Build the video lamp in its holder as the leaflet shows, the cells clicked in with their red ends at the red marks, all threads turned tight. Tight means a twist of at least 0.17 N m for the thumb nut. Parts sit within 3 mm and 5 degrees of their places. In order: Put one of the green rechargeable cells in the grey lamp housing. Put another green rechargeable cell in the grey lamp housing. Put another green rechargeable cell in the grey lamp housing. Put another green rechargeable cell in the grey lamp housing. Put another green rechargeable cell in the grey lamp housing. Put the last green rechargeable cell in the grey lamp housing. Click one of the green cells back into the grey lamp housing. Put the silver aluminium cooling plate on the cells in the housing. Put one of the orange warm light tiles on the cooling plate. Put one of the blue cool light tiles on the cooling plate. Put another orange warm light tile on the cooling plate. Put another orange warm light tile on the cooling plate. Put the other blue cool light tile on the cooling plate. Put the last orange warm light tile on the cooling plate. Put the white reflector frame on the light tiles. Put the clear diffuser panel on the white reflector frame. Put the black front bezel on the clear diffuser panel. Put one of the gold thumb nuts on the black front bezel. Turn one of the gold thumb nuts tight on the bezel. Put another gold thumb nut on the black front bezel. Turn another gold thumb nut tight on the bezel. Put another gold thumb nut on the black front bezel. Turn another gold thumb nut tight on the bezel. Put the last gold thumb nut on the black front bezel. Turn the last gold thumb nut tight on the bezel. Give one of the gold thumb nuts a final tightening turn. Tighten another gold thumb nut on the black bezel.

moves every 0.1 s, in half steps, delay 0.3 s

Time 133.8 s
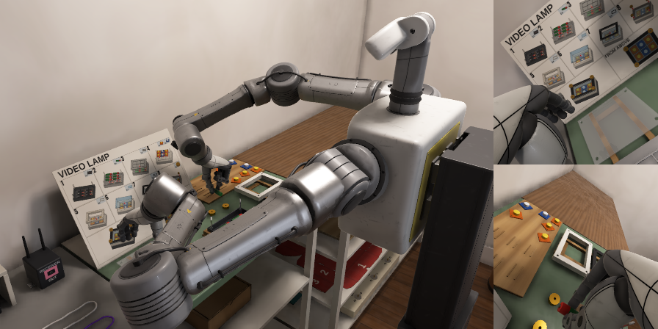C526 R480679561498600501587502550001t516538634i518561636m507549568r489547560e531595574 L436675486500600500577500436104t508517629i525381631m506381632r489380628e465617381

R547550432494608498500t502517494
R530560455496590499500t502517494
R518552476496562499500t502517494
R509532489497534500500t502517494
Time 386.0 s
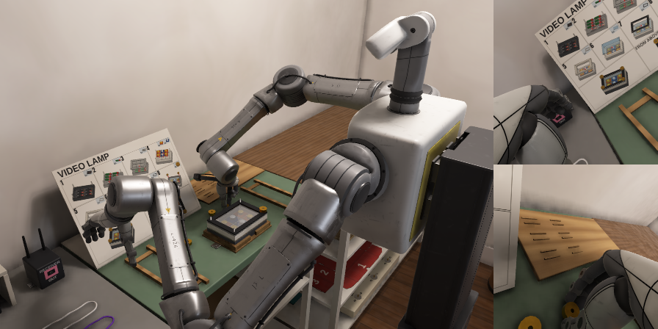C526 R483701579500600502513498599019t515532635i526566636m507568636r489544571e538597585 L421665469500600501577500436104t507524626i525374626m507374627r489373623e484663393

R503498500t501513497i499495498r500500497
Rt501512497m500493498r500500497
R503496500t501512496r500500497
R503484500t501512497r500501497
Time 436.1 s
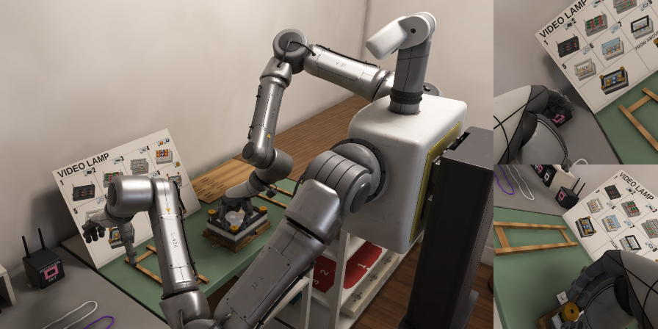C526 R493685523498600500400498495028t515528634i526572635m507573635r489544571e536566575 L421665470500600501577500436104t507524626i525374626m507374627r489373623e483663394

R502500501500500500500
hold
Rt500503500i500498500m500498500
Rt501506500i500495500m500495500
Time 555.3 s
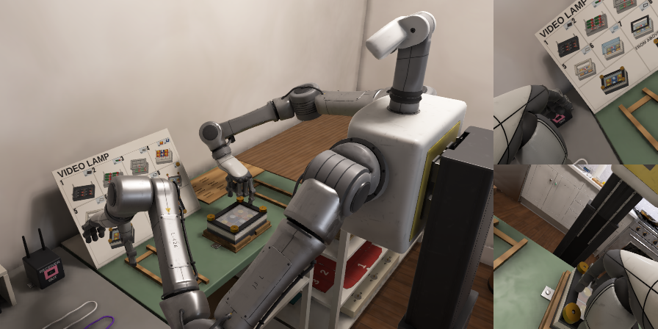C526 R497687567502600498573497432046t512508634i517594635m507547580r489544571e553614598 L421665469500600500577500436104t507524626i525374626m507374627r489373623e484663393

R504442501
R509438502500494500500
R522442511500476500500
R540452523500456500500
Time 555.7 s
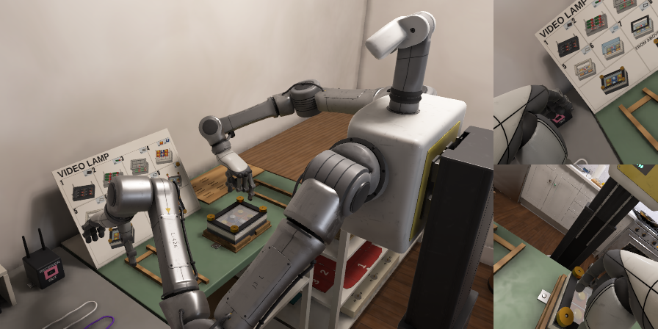C526 R497679567502600499573498432046t512508634i517594635m507547580r489544571e553609600 L421665469500600500577500436104t507524626i525374626m507374627r489373623e484663393

R562458539502428501500e507432514
R579460548502404501500e517390514
R590456555500392500500e525368511
R594454556500392497500e542384515
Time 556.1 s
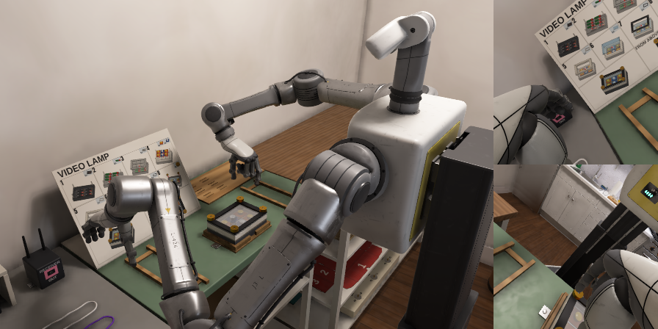C526 R504668572501600500591499458046t512508634i517594635m507547580r489544571e556598603 L421665470500600500577500436104t507524626i525374626m507374627r489373623e484663393

R588460553501398498500e554416519
R576466546501410498500
R551478532500440497500
R527486518500468497500
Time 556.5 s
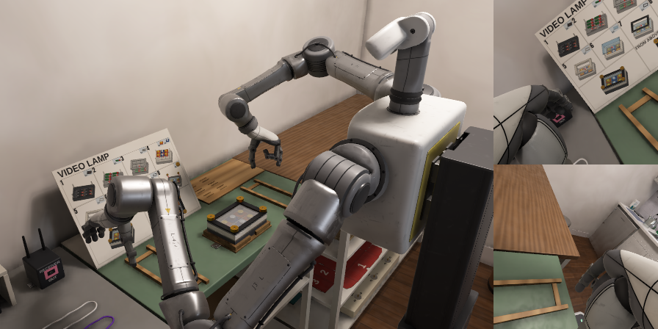C526 R522660583499600500594501533046t512508634i517594635m507547580r489544571e565574607 L421665469500600501577500436104t507524626i525374626m507374627r489373623e483663393

R512494507501486498500
hold
R504500498501500498500
hold
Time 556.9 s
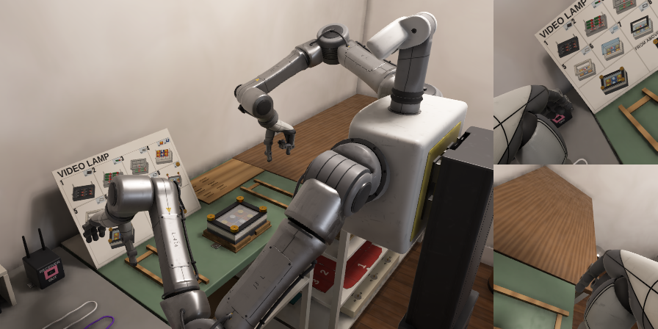C526 R529656588500600500580500560046t512508634i517594635m507547580r489544571e573569610 L421665470500600500577500436104t507524626i525374626m507374627r489373623e483663394

hold
hold
hold
hold
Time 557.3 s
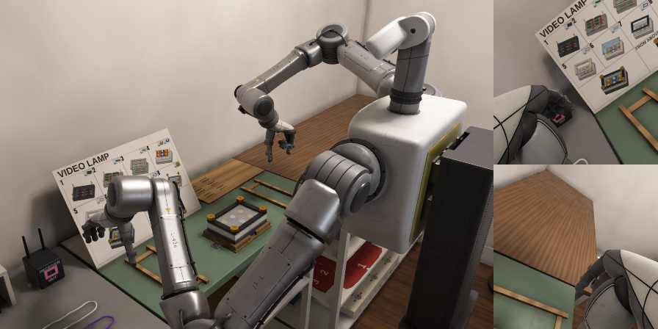C526 R529656587500600501580499560046t512508634i517594635m507547580r489544571e572569610 L421665469500600500577500436104t507524626i525374626m507374627r489373623e483663393

hold
hold
hold
hold
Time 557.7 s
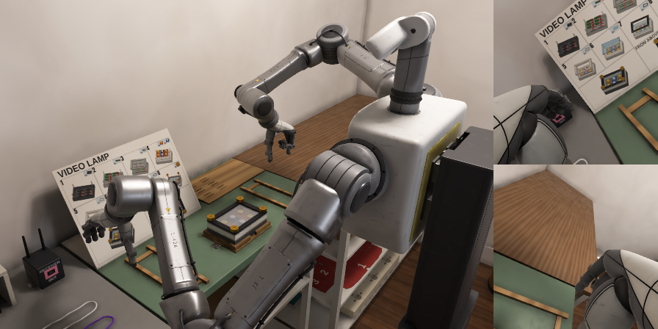C526 R529656587500600501580499560046t512508634i517594635m507547580r489544571e572569610 L421665469500600500577500436104t507524626i525374626m507374627r489373623e483663393

hold
hold
hold
hold
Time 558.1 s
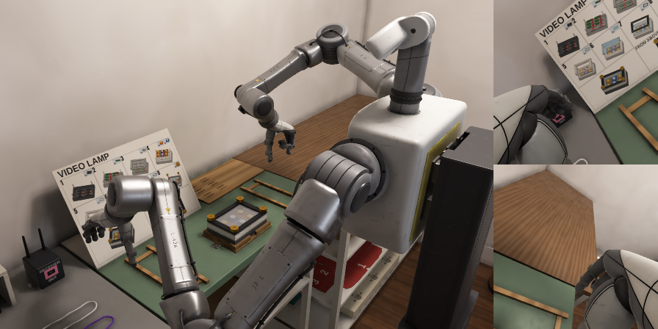C526 R529656587500600501580499560046t512508634i517594635m507547580r489544571e572569610 L421665469500600500577500436104t507524626i525374626m507374627r489373623e483663393

done
